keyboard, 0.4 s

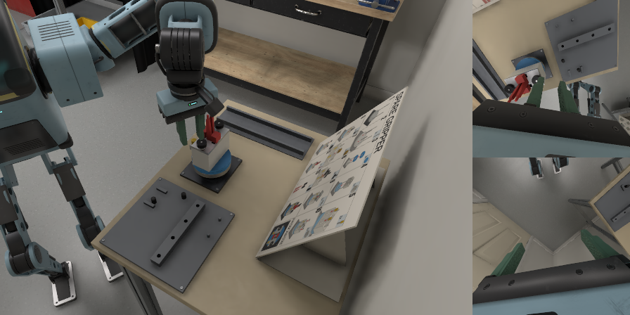R -496 368 273, 0 100 0, 88 0 47, 110. L -82 510 530, 0 100 1, -88 1 -47, 28. Base. Camera 1554, 2 74 68, 100 -3 0

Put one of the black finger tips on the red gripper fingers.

L> a23 f86 s26 e14
